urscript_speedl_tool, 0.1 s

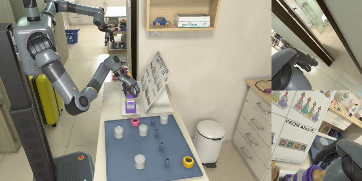R -31 653 1075, 0 100 0, 90 0 -43, 56, tips 17 10 124, 27 83 125, 6 83 125, -13 42 61. L -214 509 1632, 0 100 0, -35 0 -94, 96, tips 17 13 122, 29 -106 123, 6 -107 125, -18 -107 121. Camera 1627, 0 51 86, 100 0 0

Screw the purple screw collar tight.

speedl(in_tool([-0.002, -0.013, -0.007, 0.00, 0.00, -1.16]), a=5) # right
rq_move(103) # right
set_thumb([0.000, 0.000, 0.000]) # right
set_index([0.000, 0.000, 0.000]) # right
set_middle([0.000, 0.000, 0.000]) # right
set_ring([0.001, -0.002, 0.020]) # right
speedl(in_tool([0.000, 0.000, 0.000, 0.00, 0.00, 0.00]), a=5) # left
rq_move(0) # left
set_thumb([0.000, 0.000, 0.000]) # left
set_index([0.000, 0.000, 0.000]) # left
set_middle([0.000, 0.000, 0.000]) # left
set_ring([0.000, 0.000, 0.000]) # left
